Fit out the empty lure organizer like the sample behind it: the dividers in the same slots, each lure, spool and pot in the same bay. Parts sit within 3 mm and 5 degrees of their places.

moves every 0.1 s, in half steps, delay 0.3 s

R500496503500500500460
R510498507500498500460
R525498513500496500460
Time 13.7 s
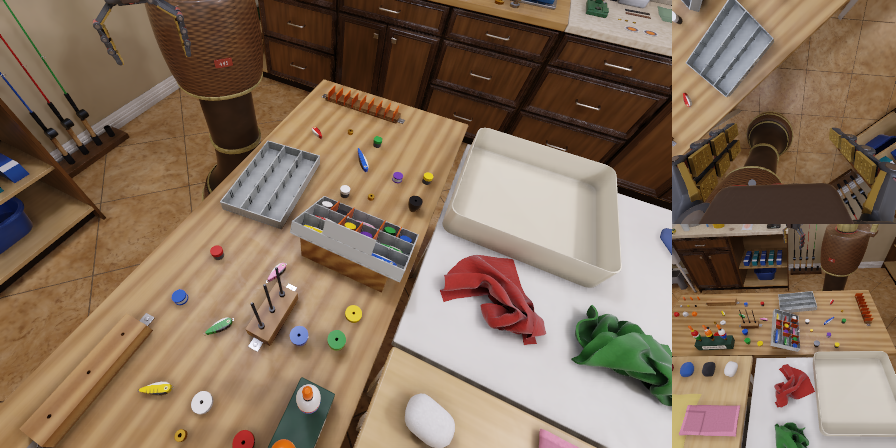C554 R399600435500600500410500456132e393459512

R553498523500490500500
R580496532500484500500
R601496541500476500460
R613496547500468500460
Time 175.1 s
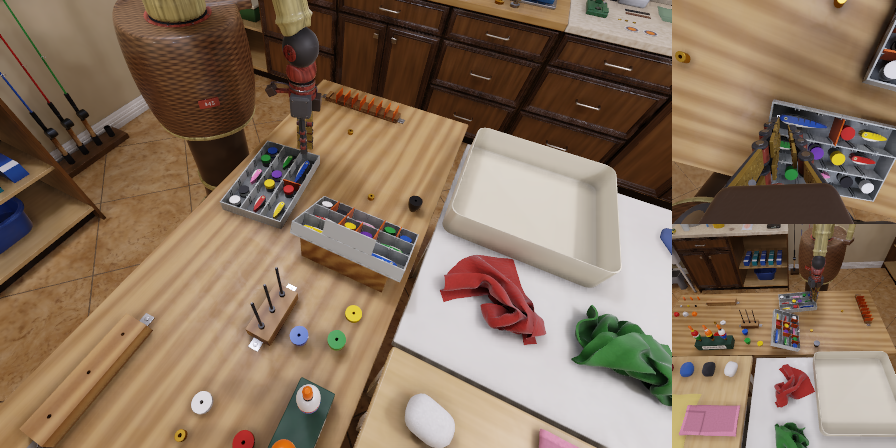C554 R484658432500600499492499400013e452492459

R530498615502446499500
R531496617502444499500
R531496617503446500500
R533498616503446500500
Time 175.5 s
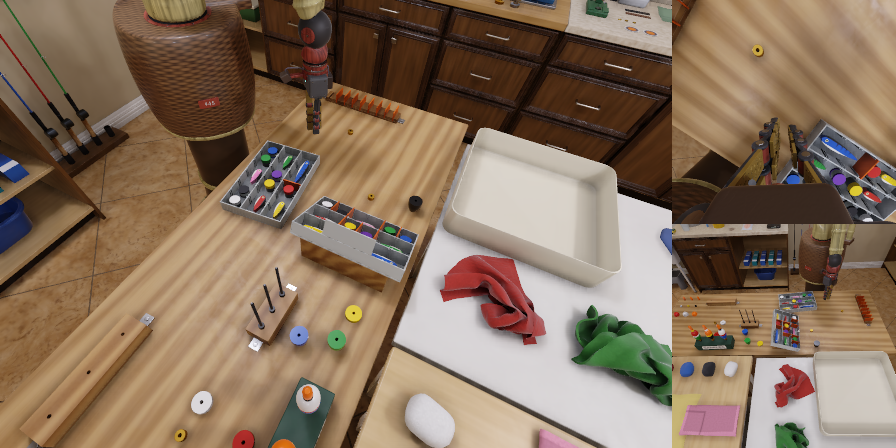C554 R492658459500600499532499405013e458491474

R534498617503448500500
R533498620502452499500
R535496622502456499500
R532498621502462499500
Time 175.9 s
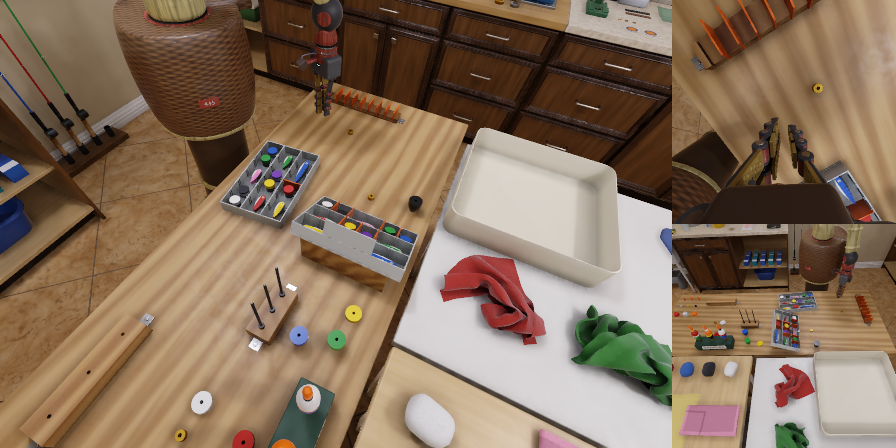C554 R498658482499600499565500424013e463491489

R532500611504470499500
R525504596504478499500
R519506568
R510508543502496499500
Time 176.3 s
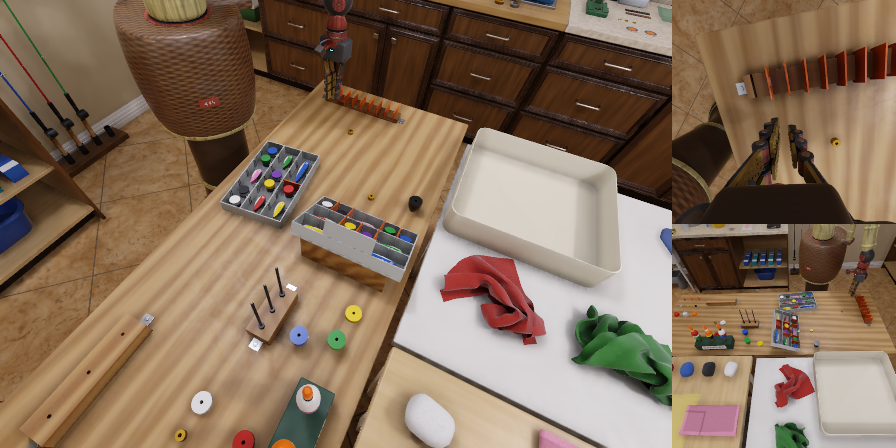C554 R506658506500600498585499447013e465492506

R505504519
R500500507
hold
hold
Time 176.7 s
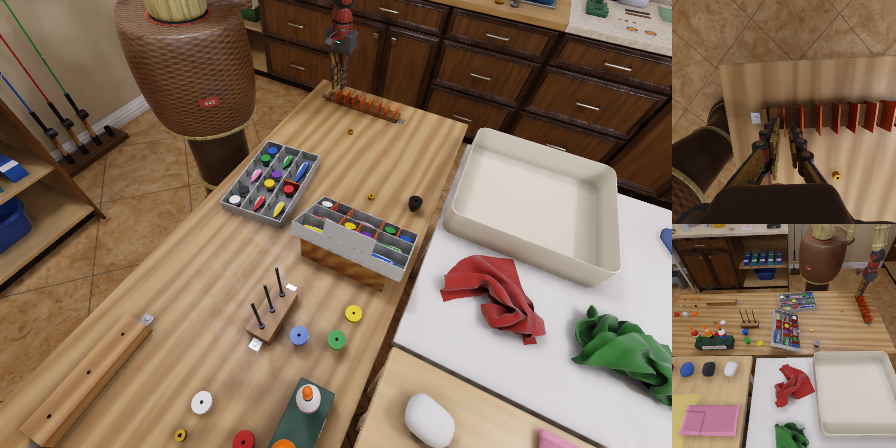C554 R510659521500600499590500456013e467495515

R498510501
R497524502
R496528501
R498520501
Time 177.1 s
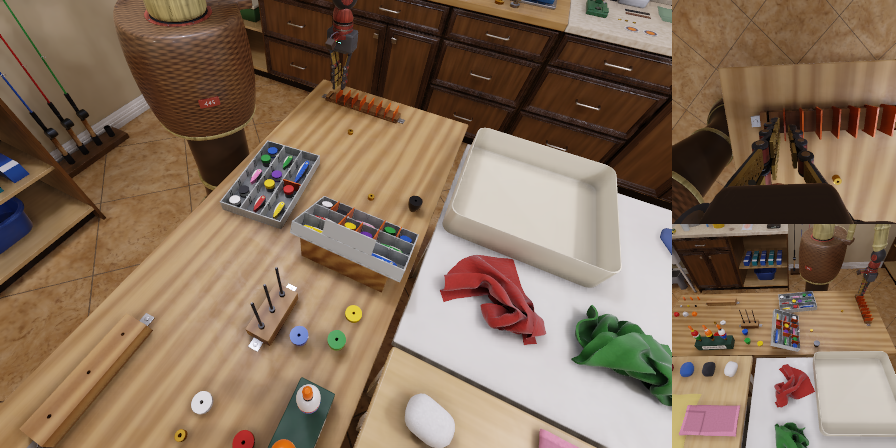C554 R510660522500600500590500456013e468495515

hold
hold
R497496500
R497498500500498500487
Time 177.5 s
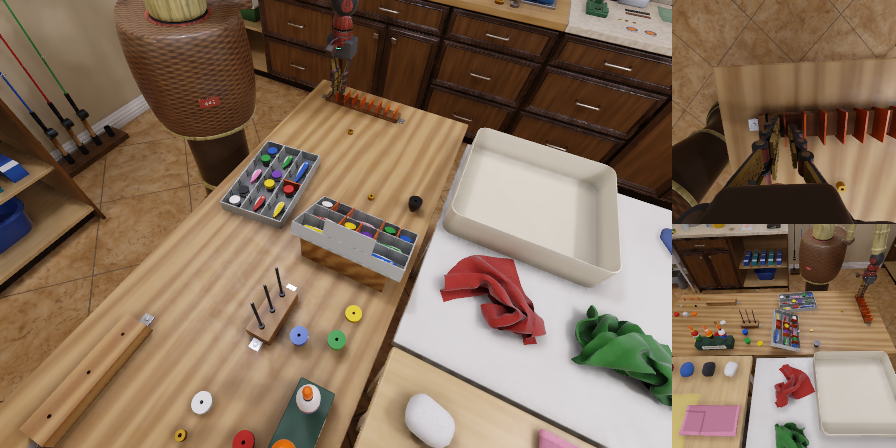C554 R510665522500600500590500456013e470499516

hold
R498498501500500500500
hold
hold
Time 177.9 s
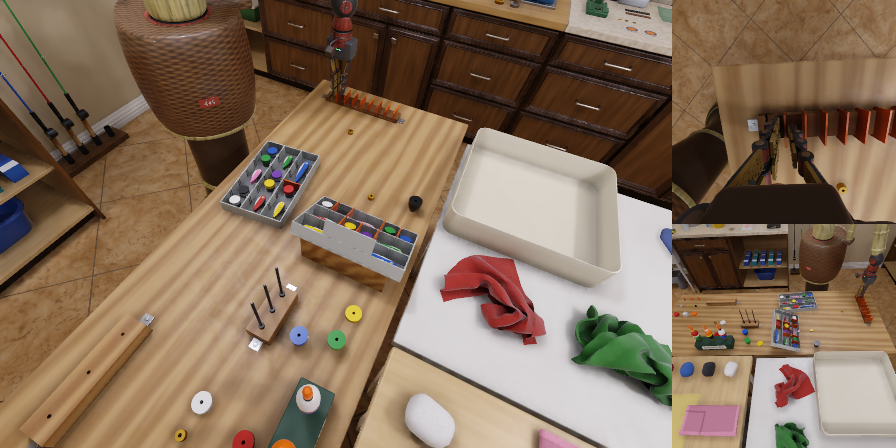C554 R510666522500600500590500457013e470500516

hold
hold
hold
hold
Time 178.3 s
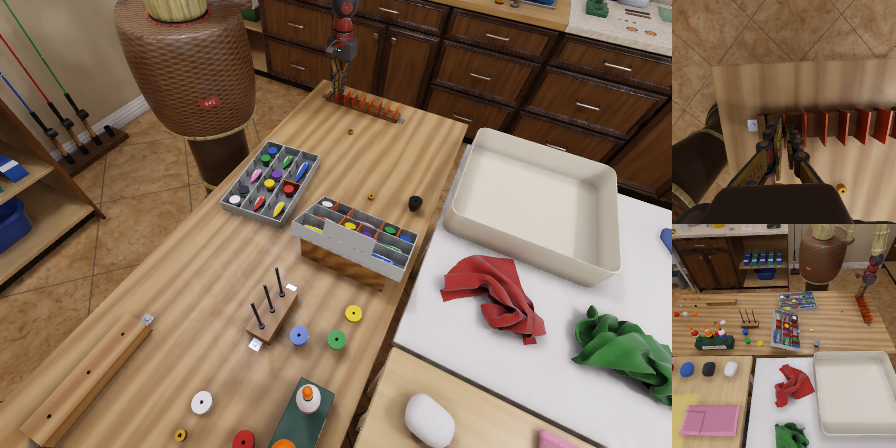C554 R510666522500600500590500457003e471500516

hold
hold
hold
R497478502
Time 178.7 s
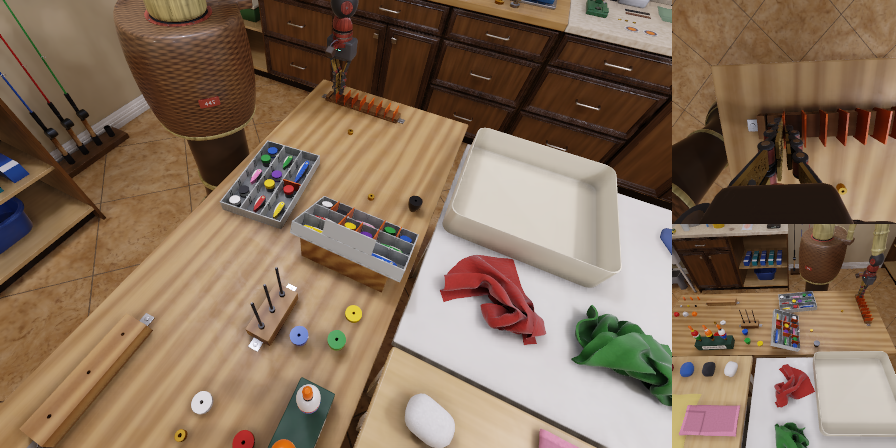C554 R510666522500600500590500457002e471500516

R497460500
R492444489500502500500
R482442473500508500500
R466450443500514500500
R450464415500520500500
R440480395498528501500
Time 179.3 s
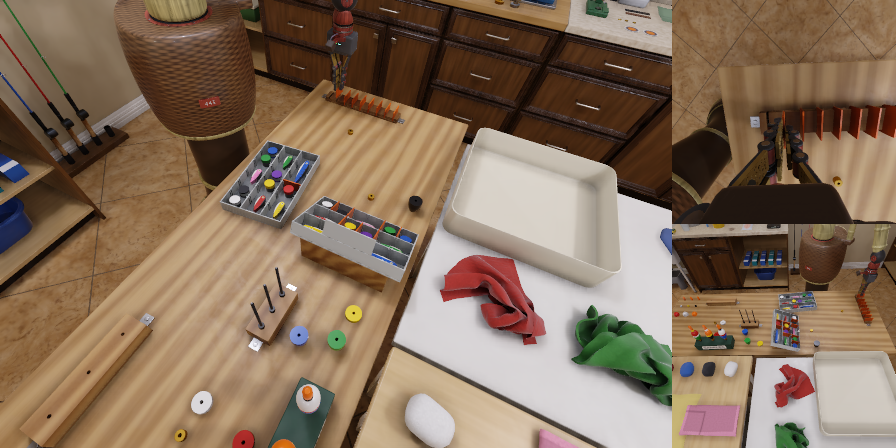C554 R510660522500600500590500456002e467495515

R437490387498532501500
R436496386498536501500
R435498388498540501500
R437498390498544501500
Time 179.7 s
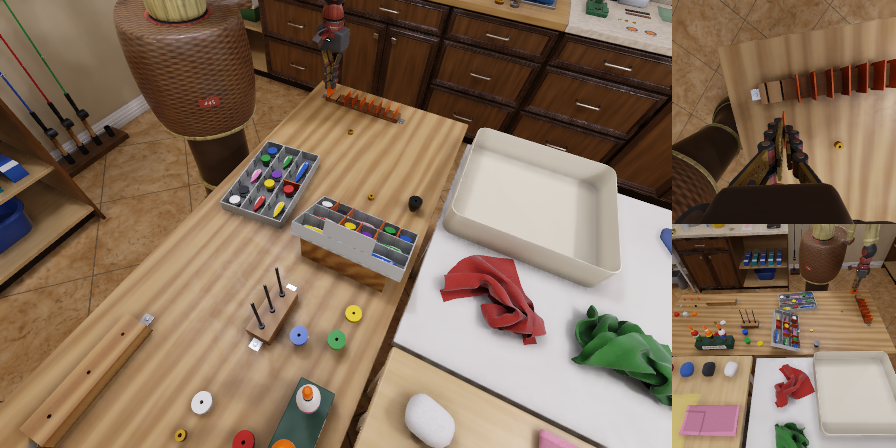C554 R501652506501600501583500445002e461487504

R438498389498546501500
R435498388497546502500
R438498389496546501500
R437498390497548500500
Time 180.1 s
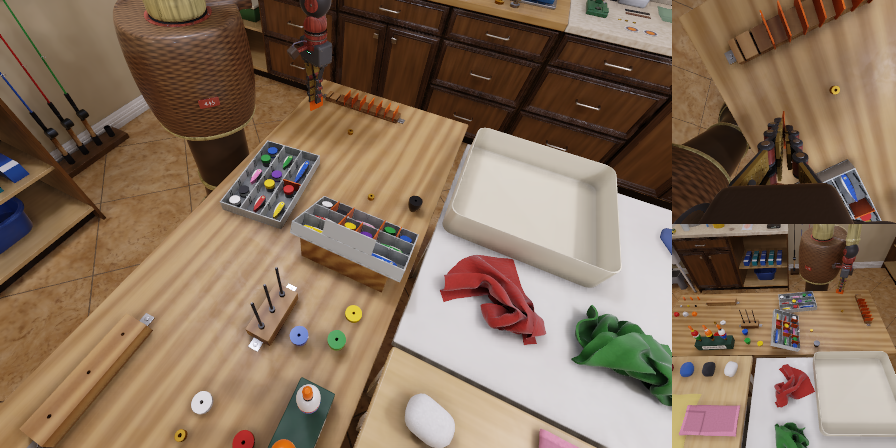C554 R490652486500600501568501427002e455484489

R437498390498548501500
R438496389498548501500
R438498389497546502500
R437498387497546502500
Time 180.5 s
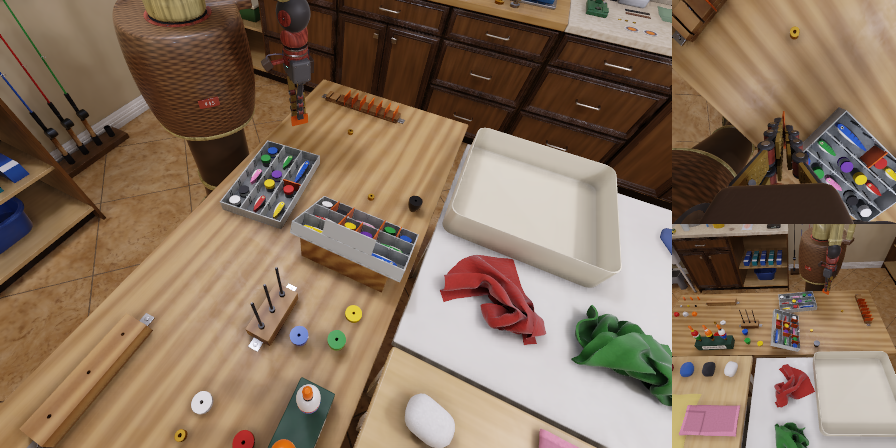C554 R477652461501600501537501407002e448483474

R436498386497544502500
R436498386498542501500
R435498384498538501500
R436498383498534501500
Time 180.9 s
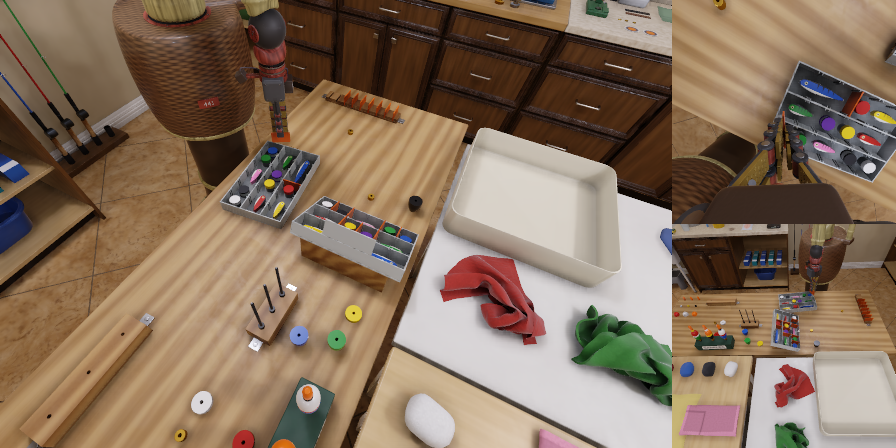C554 R466652441501600501510501400002e440484459

R436500383497530502500
R441508396497524502500
R451514412497516502500
R467518440498508501500
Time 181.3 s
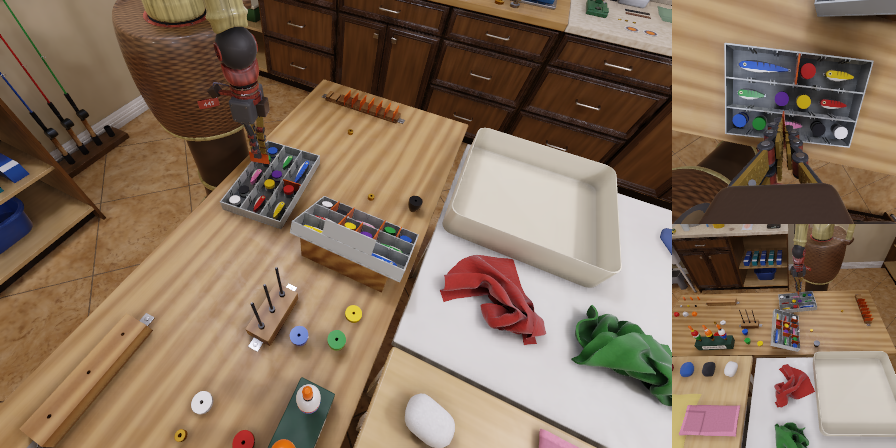C554 R453652418501600501481501402002e429486445

R479520466
R489514486
R496504495497500500500
hold
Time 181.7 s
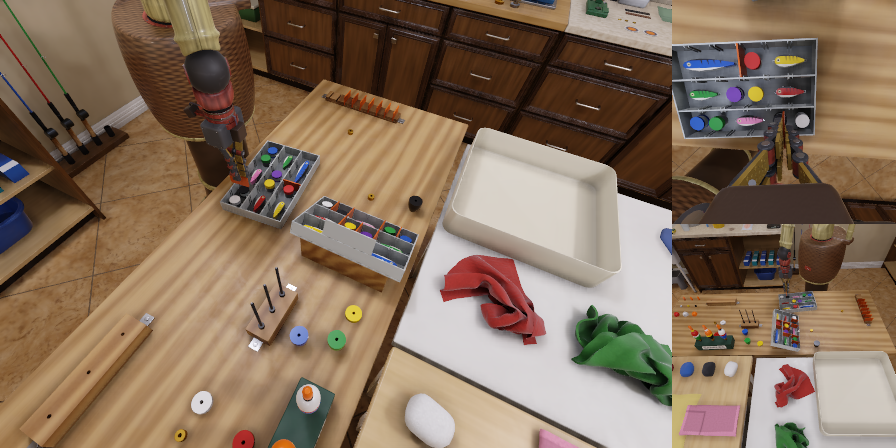C554 R442655397500600501467501406002e423491435

hold
hold
hold
hold
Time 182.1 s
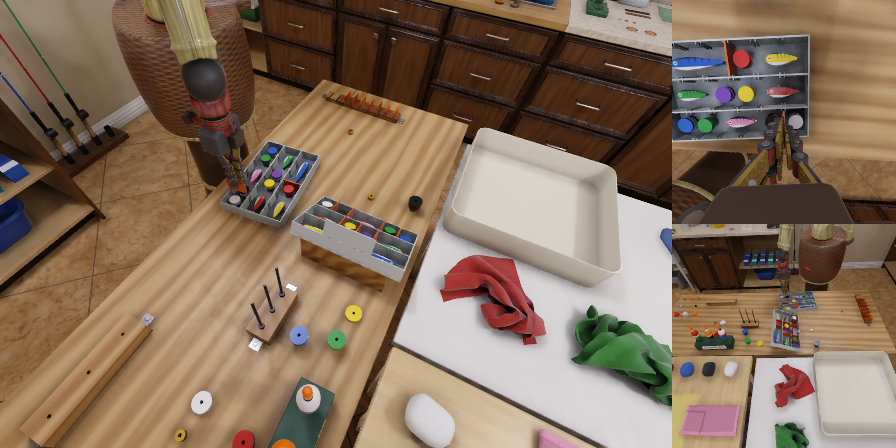C554 R441657395500600500466500406002e423492433

R498498501
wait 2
R498498501
R498500501
R498504501
R498504501
R498506501
